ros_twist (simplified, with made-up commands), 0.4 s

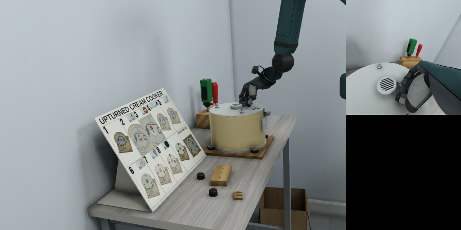R 223 -459 151, 44 -15 -88, -27 -96 2, 0, tips 18 36 106, 19 54 108, 7 44 68. Base. Camera 1092 635 499, -44 -86 -25, -87 48 -10

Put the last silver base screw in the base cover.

twist: {linear: {x: -0.011, y: 0.001, z: -0.001}, angular: {x: 0.00, y: 0.00, z: -0.02}}
gripper: {position: 0.000}
thumb: {thumb_x: 0.000, thumb_y: 0.000, thumb_z: 0.000}
index: {index_x: 0.000, index_y: 0.000, index_z: 0.000}
middle: {middle_x: 0.000, middle_y: 0.000, middle_z: -0.003}
cmd_vel: {linear: {x: 0.000, y: 0.000}, angular: {z: 0.000}}
